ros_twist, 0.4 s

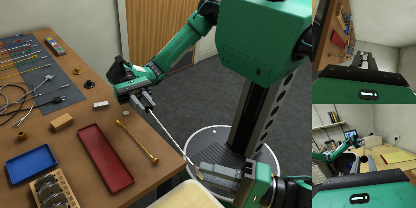R 626 34 210, 13 99 0, 99 -13 -1, 23. L 651 282 210, 55 -84 0, 1 1 100, 23. Camera 917 463 651, -46 -62 -64, -80 60 1

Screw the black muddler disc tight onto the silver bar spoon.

right_twist: {linear: {x: 0.001, y: 0.002, z: 0.001}, angular: {x: 0.26, y: 2.09, z: -0.01}}
right_gripper: {position: 0.021}
left_twist: {linear: {x: 0.000, y: 0.000, z: 0.000}, angular: {x: 0.00, y: 0.00, z: 0.00}}
left_gripper: {position: 0.000}
